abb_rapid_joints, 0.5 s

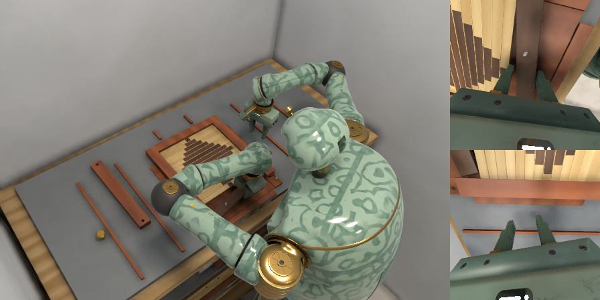R joints 102 65 -76 131 139 -123 25, 407 -264 100, 0 0 -100, 100 -10 0, 40. L joints 111 2 -95 122 112 -102 42, 348 -54 48, 20 -8 -98, -92 33 -21, 43. Torso joints 201. Base. Camera 42 663 1137, 31 -58 -76, -85 -52 5
T_ROB_R: MoveAbsJ [102.2,65.1,-76.4,131.3,139.3,-123.2,24.9], vmax, fine, tool0;
T_ROB_R: g_MoveTo 40.0;
T_ROB_L: MoveAbsJ [110.5,2.3,-95.2,121.9,111.7,-101.8,42.1], vmax, fine, tool0;
T_ROB_L: g_MoveTo 43.4;
Set_torso [201.1];
Set_base [0.0,0.0,0.0];

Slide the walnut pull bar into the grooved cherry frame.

T_ROB_R: MoveAbsJ [102.3,65.1,-76.4,131.4,139.3,-123.2,25.1], vmax, fine, tool0;
T_ROB_L: MoveAbsJ [115.2,5.4,-89.4,122.4,118.2,-105.0,37.7], vmax, fine, tool0;
T_ROB_L: g_MoveTo 58.5;
Set_base [0.7,-0.3,0.0];
